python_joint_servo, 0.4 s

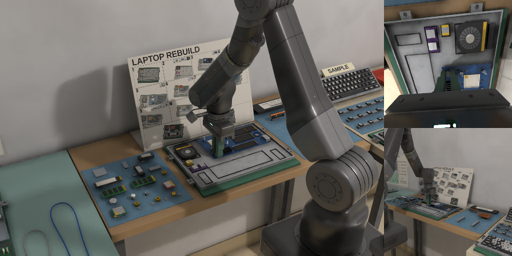R joints -16 42 99 0 39 -74, 502 58 28, 0 0 -100, 100 1 0, 11. Torso joints 433. Base. Camera -507 653 835, 76 -38 -52, -45 -89 -1
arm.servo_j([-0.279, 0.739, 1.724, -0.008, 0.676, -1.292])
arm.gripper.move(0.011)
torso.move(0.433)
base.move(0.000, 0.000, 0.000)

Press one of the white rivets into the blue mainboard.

arm.servo_j([-0.279, 0.760, 1.725, -0.007, 0.653, -1.292])
arm.gripper.move(0.000)
